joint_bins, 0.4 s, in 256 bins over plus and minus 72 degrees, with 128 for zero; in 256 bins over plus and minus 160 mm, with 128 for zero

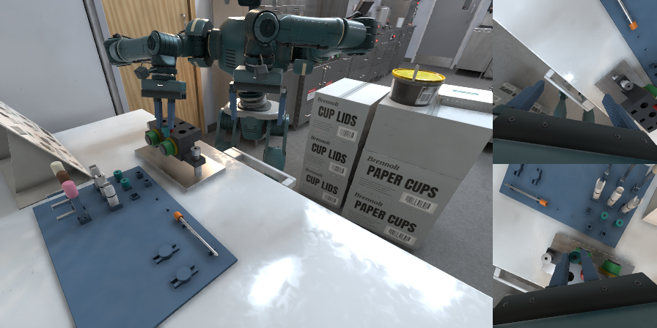R joints 89 39 -79 101 -104 91 56, 522 -152 185, 31 2 -95, 9 -100 1, 22. L joints 107 25 -95 80 -75 95 -125, 515 110 234, 0 0 -100, 0 -100 0, 110. Torso joints 410. Base. Camera 1113 209 498, -81 -17 -56, -21 98 2

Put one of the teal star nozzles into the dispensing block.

128 127 129 144 128 135 152 0 128 128 128 128 128 128 128 255 128 128 128 128
